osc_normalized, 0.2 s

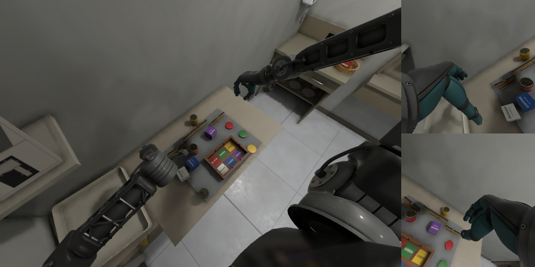R 413 -494 439, 2 0 -100, 100 1 2, 25, tips 15 27 125, 24 65 126, 6 68 126, -10 40 66. L 457 -50 357, 0 0 -100, -100 0 0, 96, tips 15 12 123, 21 -106 124, 4 -106 125, -13 -107 122. Base. Camera 207 -45 927, 34 -33 -88, -69 -72 0

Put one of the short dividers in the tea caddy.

[0.087, -0.008, 0.010, 0.021, -0.071, 0.009, 0.56, 0.000, -0.013, -0.006, 0.000, -0.011, -0.006, 0.000, 0.008, -0.006, 0.000, 0.000, 0.000, 0.000, 0.000, 0.000, 0.000, 0.000, 0.000, -1.00, 0.000, 0.000, 0.000, 0.000, 0.000, 0.000, 0.000, 0.000, 0.000, 0.000, 0.000, 0.000, 0.000, 0.000, 0.000]
